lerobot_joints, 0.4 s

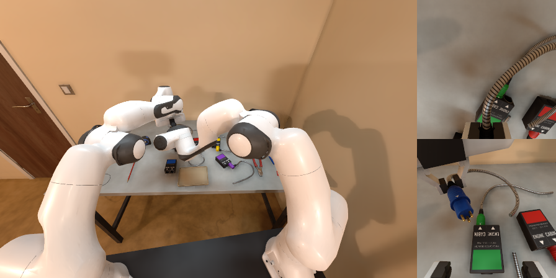R joints 34 37 10 92 -83 46 -69, 675 98 959, 81 -15 -57, -18 -98 0, 75. L joints 17 52 0 51 2 79 -145, 797 131 980, -5 -1 -100, 31 -95 0, 13. Camera -78 -12 1528, 79 -11 -61, -13 -99 0
{"right_j1.pos": 34.4, "right_j2.pos": 36.9, "right_j3.pos": 9.7, "right_j4.pos": 91.8, "right_j5.pos": -82.9, "right_j6.pos": 45.6, "right_j7.pos": -68.6, "right_grip.pos": 94, "left_j1.pos": 16.8, "left_j2.pos": 52.4, "left_j3.pos": 0.1, "left_j4.pos": 51.1, "left_j5.pos": 1.6, "left_j6.pos": 79.2, "left_j7.pos": -145.3, "left_grip.pos": 16}

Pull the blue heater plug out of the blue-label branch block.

{"right_j1.pos": 34.3, "right_j2.pos": 37.4, "right_j3.pos": 9.6, "right_j4.pos": 91.6, "right_j5.pos": -83.4, "right_j6.pos": 45.0, "right_j7.pos": -68.2, "right_grip.pos": 94, "left_j1.pos": 16.7, "left_j2.pos": 52.4, "left_j3.pos": 0.1, "left_j4.pos": 51.1, "left_j5.pos": 1.7, "left_j6.pos": 79.0, "left_j7.pos": -145.4, "left_grip.pos": 0}
